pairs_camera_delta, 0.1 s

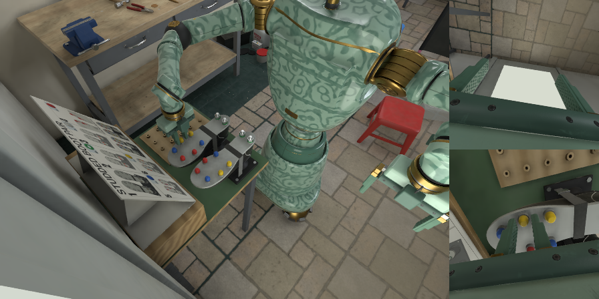R -147 -39 863, 2 58 82, 69 -60 41, 24. L 356 120 545, 2 58 82, 69 58 -43, 110. Base. Camera 830, -2 -58 -82

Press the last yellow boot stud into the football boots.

R: position x=-1 y=-5 z=-8 rotation rx=+0.1 ry=+0.0 rz=+0.0 | L: position x=+0 y=+0 z=+0
